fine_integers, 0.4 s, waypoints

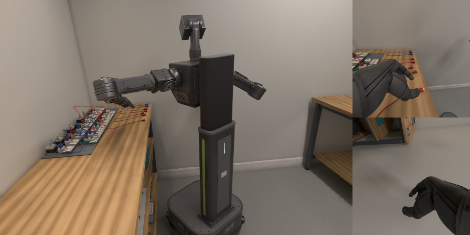R 344 -496 138, 51 -52 -68, 78 61 12, 17, tips 13 19 104, 13 60 105, 5 36 62, -8 34 55, -18 33 50. L 381 258 129, -27 -64 -72, -92 39 0, 14, tips 12 -21 104, 13 -58 105, 5 -36 62, -8 -34 55, -18 -33 50. Base. Camera -822 831 526, 74 -57 -36, -63 -78 -6
34426,-49570,13808,10797,20741,-3161,1658,1270,1905,10409,1311,6006,10538,516,3641,6179,-820,3409,5539,-1794,3258,4993,38109,25757,12897,13464,-20382,5475,1376,1246,-2065,10391,1285,-5797,10526,520,-3604,6245,-808,-3394,5544,-1777,-3254,4979,0,0,0

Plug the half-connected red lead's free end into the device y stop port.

34474,-49596,13772,10795,20736,-3172,1627,1270,1948,10414,1307,5990,10536,514,3650,6199,-824,3423,5543,-1742,3254,4930,38121,25737,12905,13468,-20384,5481,1390,1268,-2132,10393,1279,-5762,10523,516,-3616,6268,-812,-3408,5547,-1759,-3252,4970,569,169,-817
